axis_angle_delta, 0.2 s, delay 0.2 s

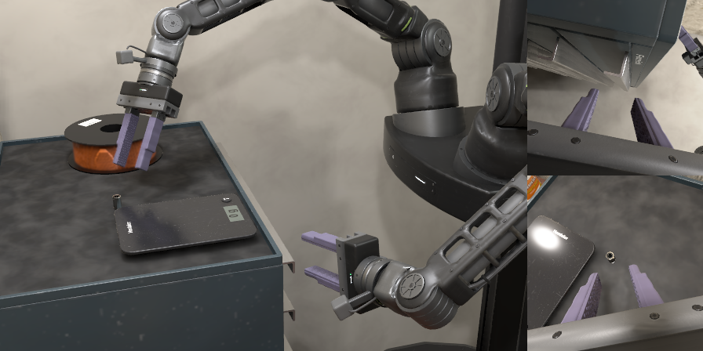R 741 18 179, 39 41 -82, 69 -72 -3, 42. L 476 267 75, 31 -93 -19, 3 -19 98, 50. Camera 815 1257 665, -23 -89 -39, -97 26 -2

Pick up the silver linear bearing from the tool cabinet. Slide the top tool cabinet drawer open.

right position: 2.1 1.2 -0.8; rotation: 0.31 -0.61 0.73 7.8
left position: 0.4 0.5 -1.6; rotation: -0.97 -0.15 0.19 11.3
